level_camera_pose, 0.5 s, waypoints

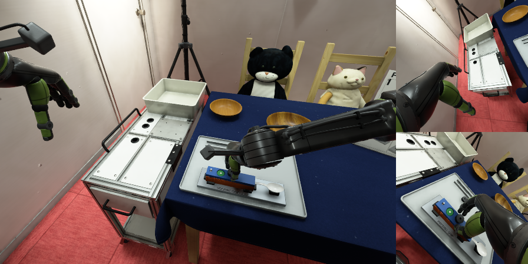R 104 440 350, 0 100 -1, -3 1 100, 31, tips 16 24 124, 24 69 125, 6 70 125, -10 40 60, -22 40 54. L -293 222 322, 0 100 0, 12 0 -99, 96, tips 15 12 123, 21 -106 124, 4 -106 125, -13 -107 122, -28 -104 102. Base. Camera 518, 0 63 77, 100 0 0
R526610338500600499497501600031t500500500i500500500m500500500r500500500l500500500 L427556330500600500512500401096t500500500i500500500m500500500r500500500l500500500 B500500500

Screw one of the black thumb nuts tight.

R526610338499600499427501569031t499500500r500500505l500499506 B500501499
